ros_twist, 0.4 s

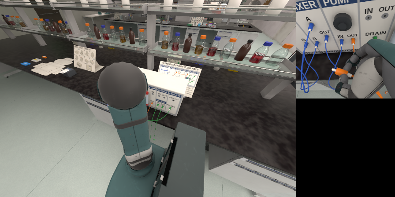R 388 -305 998, 73 8 -67, -26 -89 -38, 1, tips 18 35 106, 19 57 108, 7 45 63. Base. Head -66 46. Camera -27 99 1559, 29 -64 -72, -91 -41 0

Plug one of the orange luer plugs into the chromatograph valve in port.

twist: {linear: {x: -0.039, y: -0.045, z: 0.068}, angular: {x: 0.52, y: -0.34, z: -0.86}}
gripper: {position: 0.000}
thumb: {thumb_x: 0.000, thumb_y: 0.000, thumb_z: 0.000}
index: {index_x: 0.000, index_y: 0.000, index_z: 0.000}
middle: {middle_x: 0.000, middle_y: 0.000, middle_z: 0.000}
cmd_vel: {linear: {x: 0.000, y: 0.000}, angular: {z: 0.000}}
head: {pan: 0.00, tilt: 0.00}
